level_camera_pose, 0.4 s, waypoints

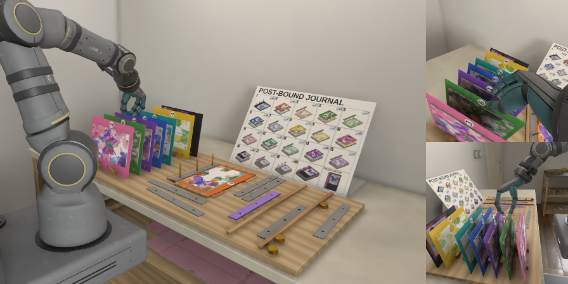R -250 230 1084, -38 89 25, 64 6 77, 17, tips 13 24 105, 17 54 105, 3 55 106. Base. Camera 1254, 1 28 96, 100 -5 0
R438558521462589525564506577017t500500500i500500500m500500500 B500500500

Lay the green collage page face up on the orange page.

R437566520462589525563506577018t501500500
